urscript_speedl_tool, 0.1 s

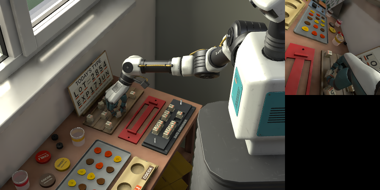R -120 1240 1276, 0 100 0, -82 0 -57, 9, tips 15 29 124, 16 63 126, 6 43 74, -10 40 66, -22 39 59. Base. Camera 1275, -1 67 74, 100 1 0

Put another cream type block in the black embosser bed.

speedl(in_tool([0.008, -0.003, -0.015, 0.00, 0.00, 0.00]), a=5)
rq_move(236)
set_thumb([0.001, -0.030, 0.001])
set_index([0.000, 0.022, -0.008])
set_middle([0.000, 0.000, 0.000])
set_ring([0.000, 0.000, 0.000])
set_little([0.000, 0.000, 0.000])
set_base([0.000, 0.000, 0.00])
